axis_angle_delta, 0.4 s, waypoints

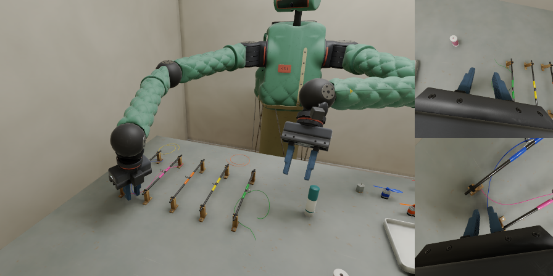R 993 -520 830, -12 -19 -97, -85 53 0, 20. L 978 -52 960, 58 -19 -79, -31 -95 0, 40. Camera 1506 -152 1304, -87 -21 -44, -22 97 -2

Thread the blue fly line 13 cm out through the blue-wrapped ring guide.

right position: 0.2 0.0 0.5; rotation: -0.79 -0.60 -0.14 0.1
left position: 0.0 0.0 0.0
